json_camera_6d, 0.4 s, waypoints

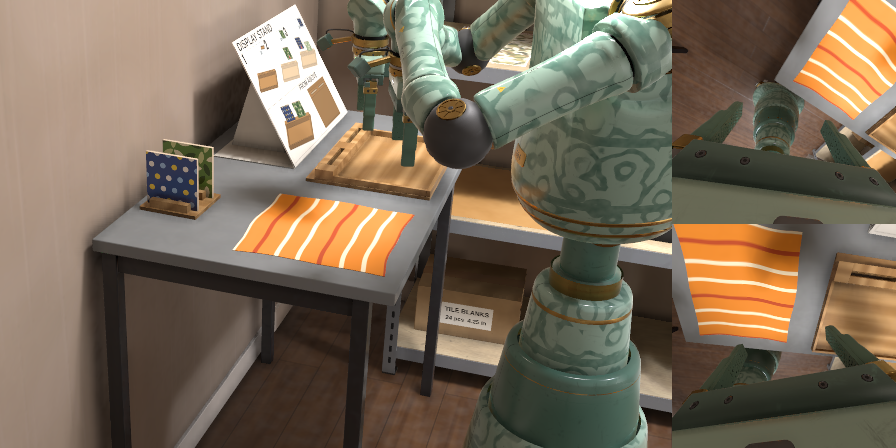R 56 -211 1899, -5 91 42, -7 -42 91, 110. L 108 -127 1599, -5 91 42, -7 -42 91, 110. Base. Camera 800, 5 -91 -42
{"right": {"position": [0.056, -0.211, 1.899], "rotation": [-0.997, -0.017, -0.081, -0.066, -0.418, 0.906], "gripper": 0.110}, "left": {"position": [0.108, -0.127, 1.599], "rotation": [-0.997, -0.017, -0.082, -0.067, -0.418, 0.906], "gripper": 0.110}, "base": [0.000, 0.000, 0.000]}

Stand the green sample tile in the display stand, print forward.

{"right": {"position": [0.056, -0.212, 1.899], "rotation": [-0.997, -0.018, -0.081, -0.066, -0.418, 0.906], "gripper": 0.110}, "left": {"position": [0.108, -0.127, 1.599], "rotation": [-0.996, -0.017, -0.082, -0.068, -0.419, 0.906], "gripper": 0.110}, "base": [0.051, -0.052, 0.078]}
